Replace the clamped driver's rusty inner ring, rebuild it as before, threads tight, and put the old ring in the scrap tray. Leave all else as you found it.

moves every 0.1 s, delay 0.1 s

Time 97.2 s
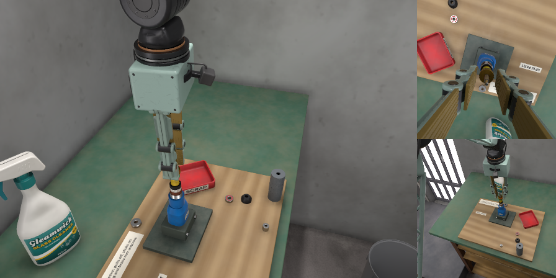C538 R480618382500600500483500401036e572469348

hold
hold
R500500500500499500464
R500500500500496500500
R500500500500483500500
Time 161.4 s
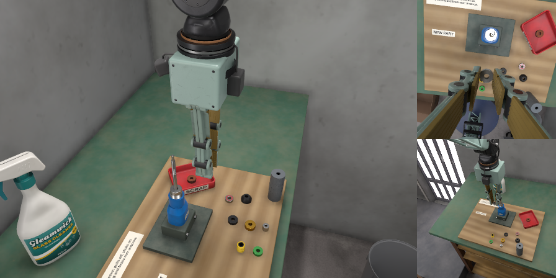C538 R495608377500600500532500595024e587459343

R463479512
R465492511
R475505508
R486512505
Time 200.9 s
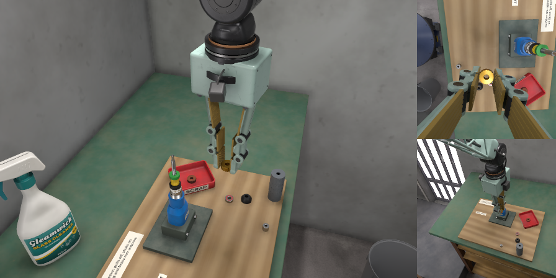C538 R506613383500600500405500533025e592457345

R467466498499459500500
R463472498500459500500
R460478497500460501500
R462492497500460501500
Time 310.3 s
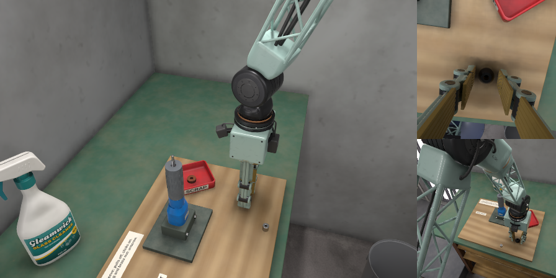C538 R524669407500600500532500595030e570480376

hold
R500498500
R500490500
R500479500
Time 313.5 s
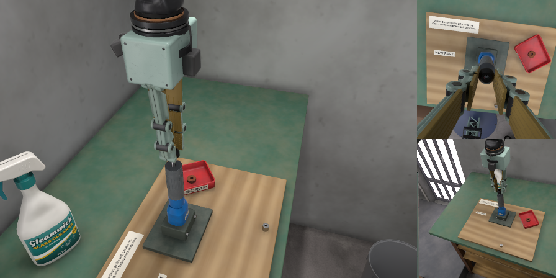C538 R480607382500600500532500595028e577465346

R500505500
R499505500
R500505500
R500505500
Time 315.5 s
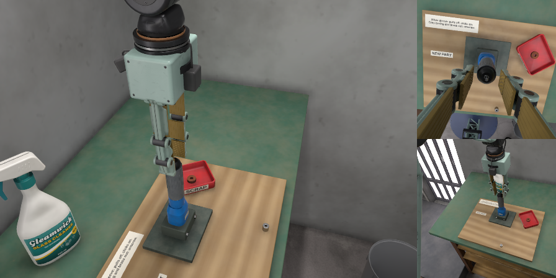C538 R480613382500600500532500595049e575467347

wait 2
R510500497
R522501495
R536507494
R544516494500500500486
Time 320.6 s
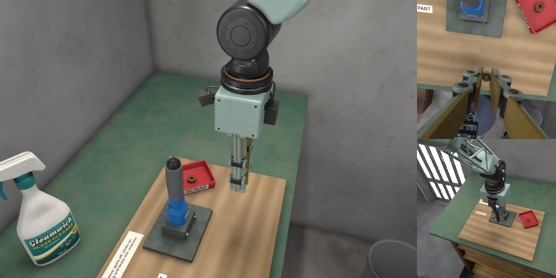C538 R510624382501600500532500595014e589459347

R458459499
R456462499
R456465499
R458472500
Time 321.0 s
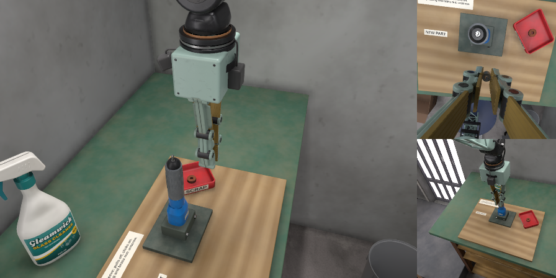C538 R494609382501600500532500595014e585460345

R462482500
R473498500
R485509499
R495510500
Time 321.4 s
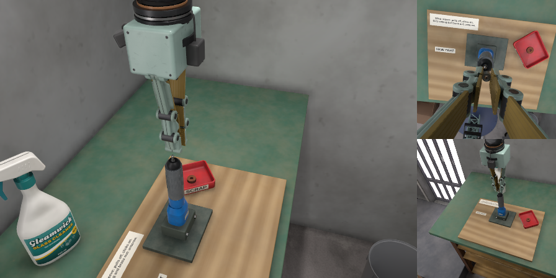C538 R481604382501600500532500595014e578465346

R499504500
hold
hold
hold
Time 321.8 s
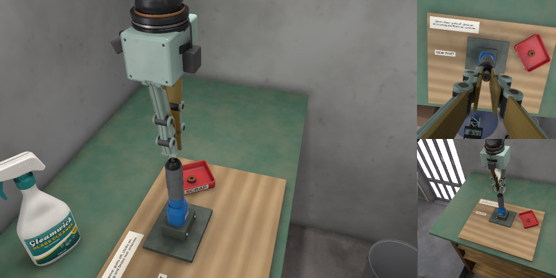C538 R480605382500600500532500595014e578464346

R500503501
R500505501
R500506500
R500505500
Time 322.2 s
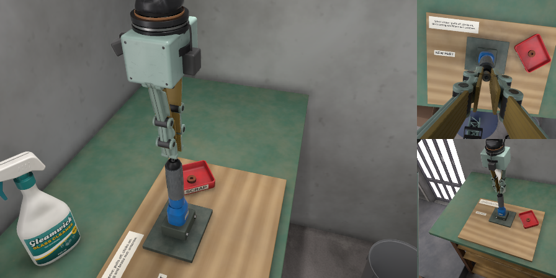C538 R480607382500600500532500595014e577465347

hold
R500502500
hold
hold
R500504500
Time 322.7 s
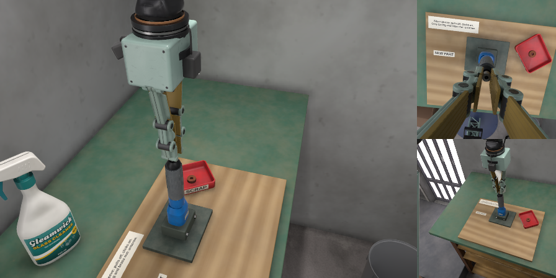C538 R480608382500600500532500595014e577465347

R500508500
R500511500
R500510500
R501512500
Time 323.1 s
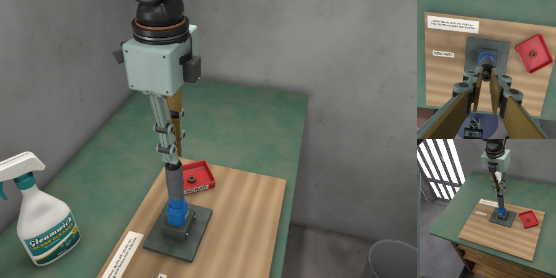C538 R480610382500600500532500595014e576466347

R501516500
hold
R501516500
hold
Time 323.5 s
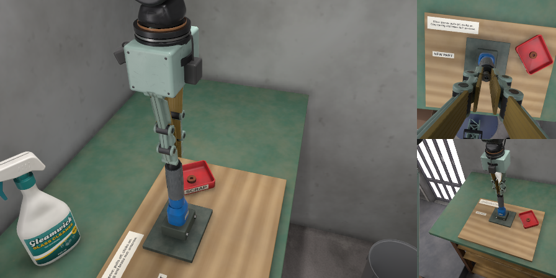C538 R480610382499600500532500595014e576466347

hold
R501511500
R501507500
R501502500
R501499500
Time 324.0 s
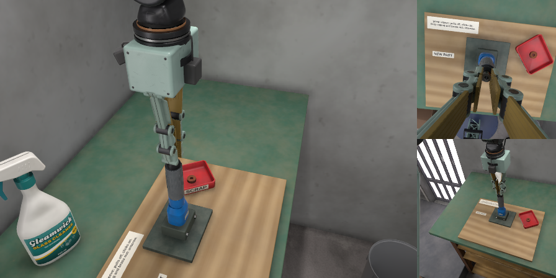C538 R480610382499600500532500595014e576466347

R501498500
hold
hold
R500500500500500500500
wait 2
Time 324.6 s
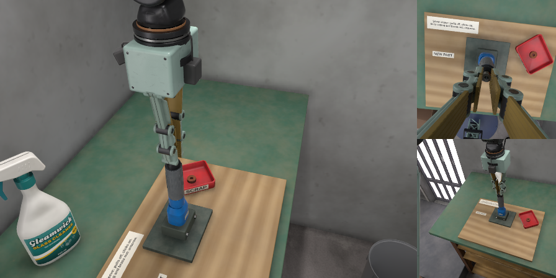C538 R480610382499600500532500595014e576466347

hold
R500500500500500500526
hold
hold
hold
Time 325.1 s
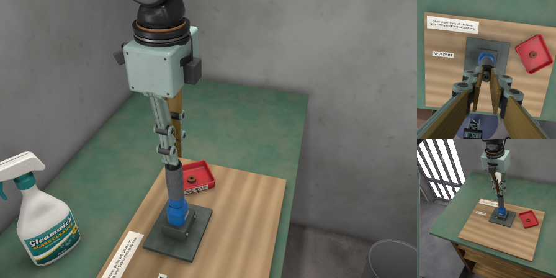C538 R480610382499600500532500595027e576466347

hold
hold
R500496500
R501486500
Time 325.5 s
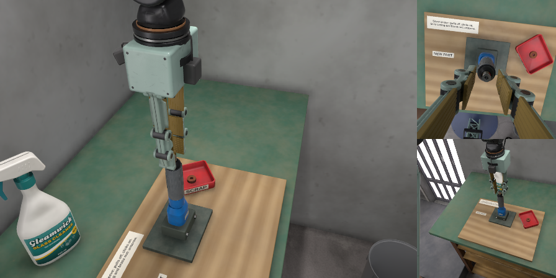C538 R480609382500600500532500595040e577466347

R502473500
R503460499
R507454498
R515454495
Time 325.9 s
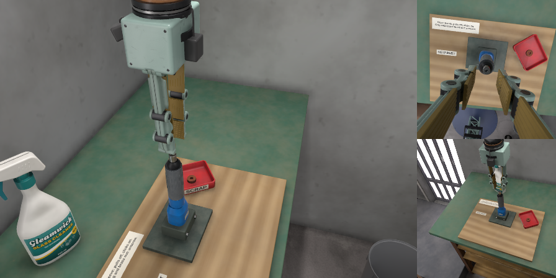C538 R482595381499600500532500595040e584461344

R521462493
R521474493
R515486495
R507495498
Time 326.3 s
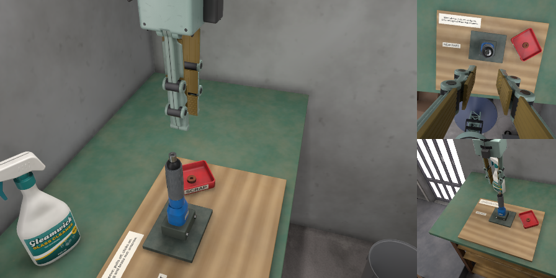C538 R489582379498600501532500595040e594455340

hold
hold
R500500500
hold
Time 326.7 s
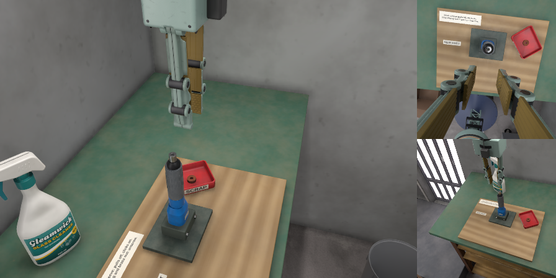C538 R490582379499600500532500595040e594455341

hold
hold
hold
hold
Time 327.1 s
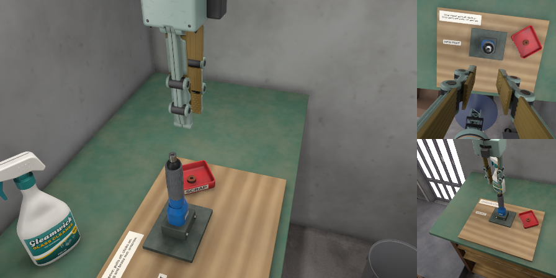C538 R490582379499600500532500595040e594455341

hold
hold
hold
hold
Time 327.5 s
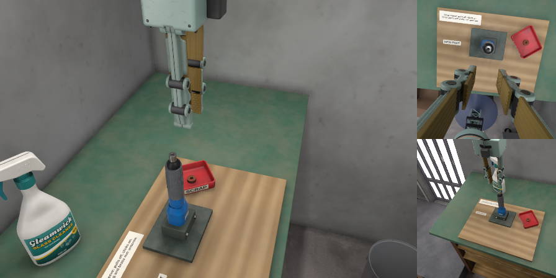C538 R490582379499600500532500595040e594455341

done
